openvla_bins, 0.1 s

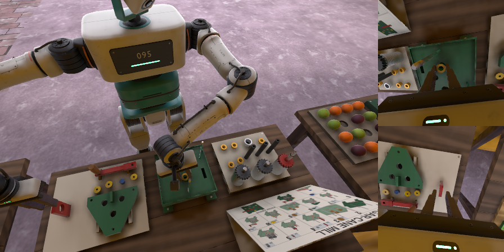R -491 272 583, -1 59 81, -97 20 -16, 30. L -17 202 675, 17 54 83, -95 30 -1, 29. Base. Camera 760, 2 -59 -81

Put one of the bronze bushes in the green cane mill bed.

128 128 128 128 128 128 59 128 129 129 128 128 128 0 128 128 128
